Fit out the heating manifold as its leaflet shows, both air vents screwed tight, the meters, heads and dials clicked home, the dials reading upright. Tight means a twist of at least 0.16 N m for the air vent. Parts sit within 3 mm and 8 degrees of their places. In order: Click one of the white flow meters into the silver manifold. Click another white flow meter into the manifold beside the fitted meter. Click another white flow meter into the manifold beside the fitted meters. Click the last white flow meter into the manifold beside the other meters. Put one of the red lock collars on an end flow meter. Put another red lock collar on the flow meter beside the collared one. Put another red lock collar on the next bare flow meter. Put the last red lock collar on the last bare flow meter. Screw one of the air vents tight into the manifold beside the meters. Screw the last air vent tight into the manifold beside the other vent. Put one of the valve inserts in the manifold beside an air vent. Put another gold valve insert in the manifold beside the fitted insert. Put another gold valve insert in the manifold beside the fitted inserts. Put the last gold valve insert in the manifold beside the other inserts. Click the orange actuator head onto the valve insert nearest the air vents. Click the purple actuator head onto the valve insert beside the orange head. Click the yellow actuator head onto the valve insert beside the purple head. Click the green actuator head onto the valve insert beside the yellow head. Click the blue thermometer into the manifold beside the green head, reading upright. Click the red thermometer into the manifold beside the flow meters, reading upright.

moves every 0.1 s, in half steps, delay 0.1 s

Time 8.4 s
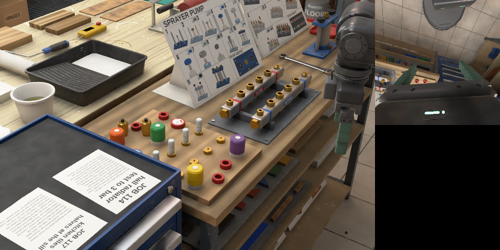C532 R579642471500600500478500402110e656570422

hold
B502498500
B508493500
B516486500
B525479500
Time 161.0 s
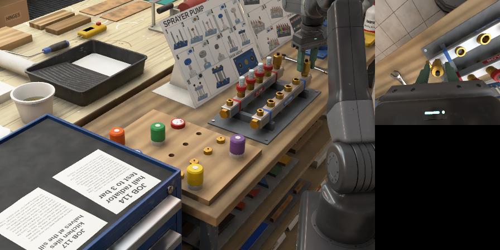C532 R600688645500600500419500441039e593592560

R501498498500382500500
R501498498500382500500
R499498497500380500500
R499500497500380500500
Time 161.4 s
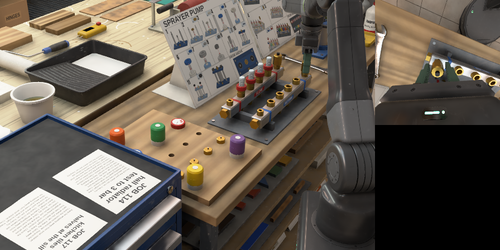C532 R600688645500600500495500400039e593592560

R499498497500382500500
R501498498500382500500
R501498498500386500500
R501500498500406500500
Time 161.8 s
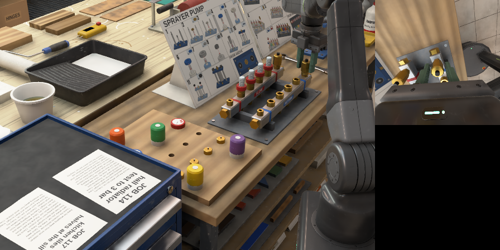C532 R600688645500600500574500433039e593592560

R499498497502432501484
R499498497502462501500
hold
hold
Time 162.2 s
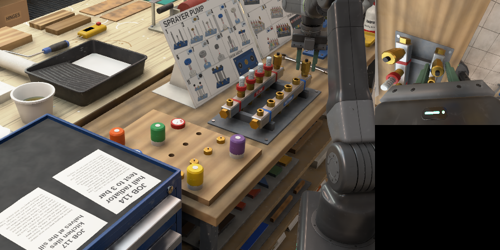C532 R600688645500600500598500480033e593592560

hold
hold
R501500498500524500492
R501500498500550500500
R501500498500578500500
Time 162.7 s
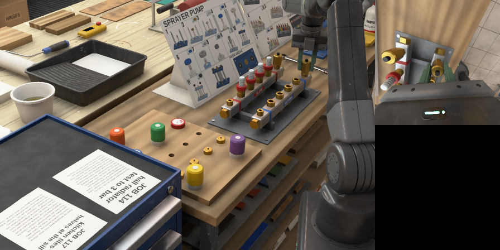C532 R600688645500600500597500474029e593592560

R501500498500598500500
R501500498500608500500
R501500498500610500500
R501500498500610500500
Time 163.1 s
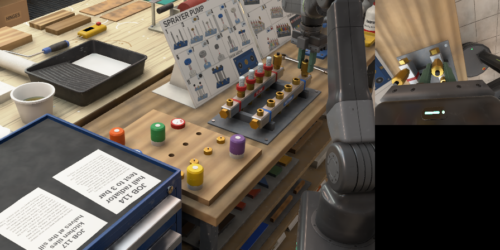C532 R600688645500600500559500419029e593592560

R502500496500610500500
R502500496500610500500
R502500496500612500500
R502500496500612500500
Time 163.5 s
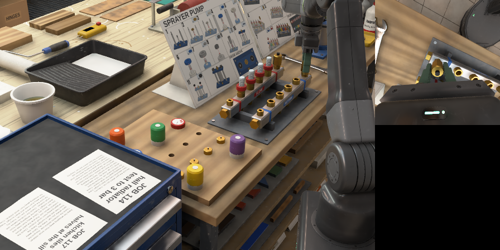C532 R600688645500600500481500402029e593592560

R502500496500610500500
R500500496500610500500
R500500496500610500500
R500500494500610500500
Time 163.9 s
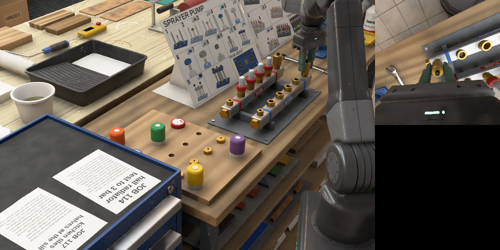C532 R600688645500600500421500439029e593592560

R500500494500610500500
R500500494500612500500
R500500496500612500500
R500500496500610500500
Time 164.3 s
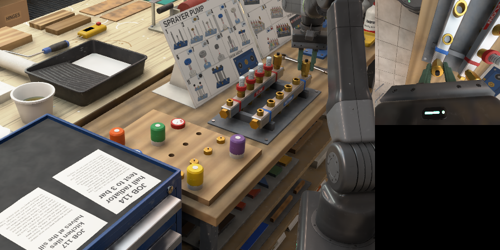C532 R600688645500600500404500527029e593592560

R498500495500610500500
R498500495500610500500
R498500495500610500500
R498500495500610500500
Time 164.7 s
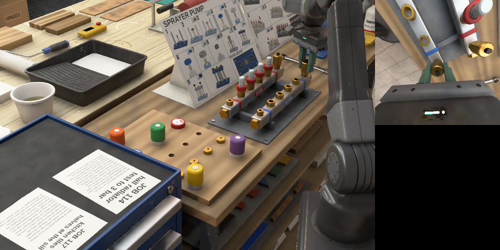C532 R600688645500600500454500589029e593592560

R498500495500610500500
R497500497500612500500
R497500497500612500500
R497500497500610500500
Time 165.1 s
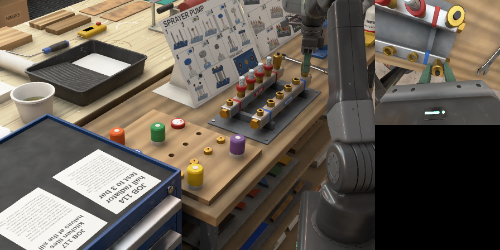C532 R600688645500600500524500597029e593592560

R499500497500606500500
R499500497500588500500
R499500497500564500500
R499500497500534500500
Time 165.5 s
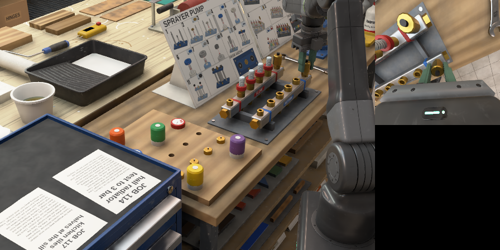C532 R600688645500600500589500545029e593592560

hold
hold
R499500497500500500510
hold
hold
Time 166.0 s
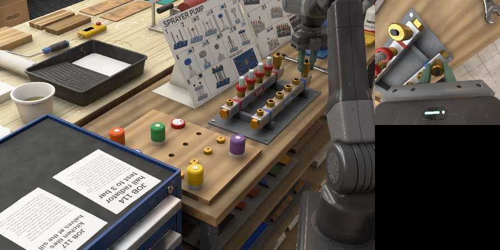C532 R600688645500600500595500531029e593592560

hold
R498498499500496500500
R501496498500476500500
R501496498500450500500
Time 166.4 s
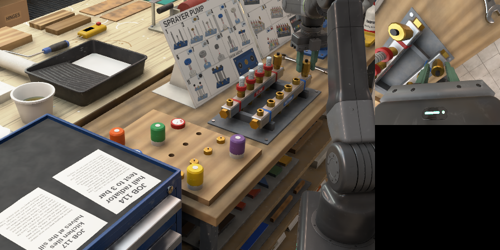C532 R600689645500600500595500532039e593592560

R501498498500418500500
R501498498500394500500
R501498498500384500500
R501498498500380500500
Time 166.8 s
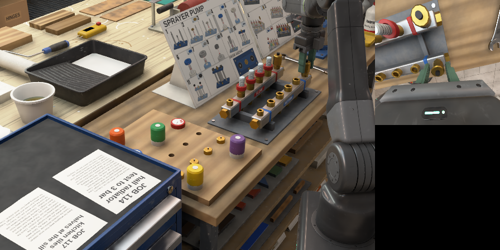C532 R600688645500600500571500571039e593592560

R498498499500380500500
R498500499500382500500
R499500497500382500500
R501498498500380500500
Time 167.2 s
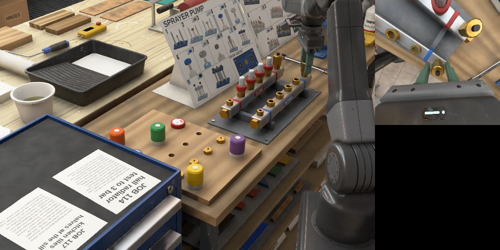C532 R600688645500600500479500598039e593592560

R501498498500380500500
R501498498500382500500
R499498497500382500500
R499498497500382500500
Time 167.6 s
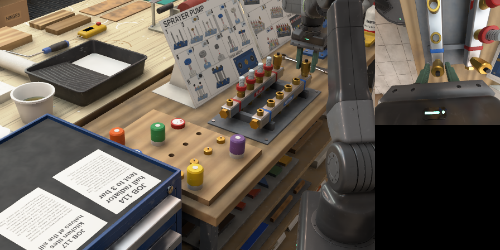C532 R600688645500600500417500555039e593592560

R499500497500380500500
R501500498500380500500
R501498498500382500500
R501498498500382500500
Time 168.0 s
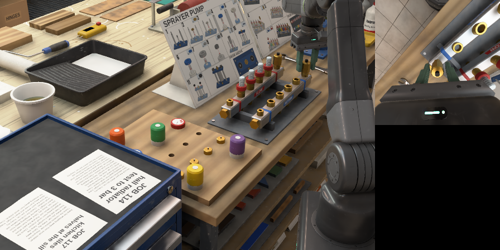C532 R600688645500600500405500470039e593592560

R499498497500382500500
R499498497500380500500
R499498497500380500500
R501500498500382500500
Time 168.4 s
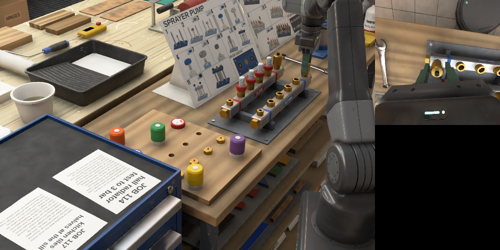C532 R600688645500600500462500407039e593592560

R500500500500382500500
R500498500502382501500
R499498497502380501500
R500498496501384498500
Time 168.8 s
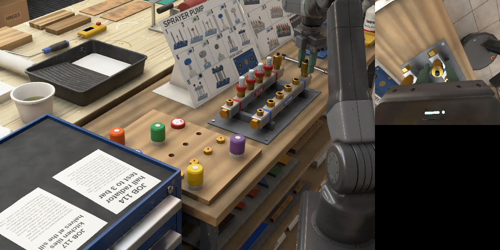C532 R600688645500600500548500412039e593592560

R499498497501406498500
R500498500500432500484
R501500498500464500500
R501500498500488500500
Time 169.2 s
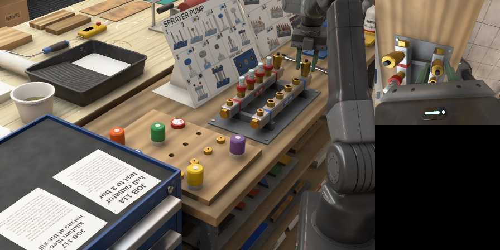C532 R600688645500600500597500475039e593592560

R499498497
hold
hold
R501498498500500500492
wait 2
R499498497500524500500
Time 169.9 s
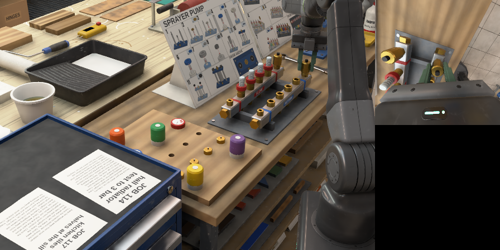C532 R600688645500600500598500480029e593592560

R499498497500550500500
R499498497500576500500
R499498497500598500500
R501498498500608500500
